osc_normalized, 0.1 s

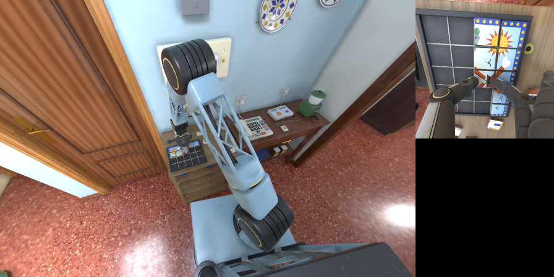R 611 247 39, 0 0 -100, 99 14 0, 25, tips 0 -25 176, 30 121 160, 0 23 178, -30 119 162. Camera 15 189 894, 61 -12 -78, -19 -98 0

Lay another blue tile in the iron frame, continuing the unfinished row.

[0.015, -0.012, 0.039, 0.000, 0.001, -0.042, 0.63, 0.000, 0.000, 0.000, 0.000, 0.000, 0.000, 0.000, 0.000, 0.000, 0.000, 0.000, 0.000]
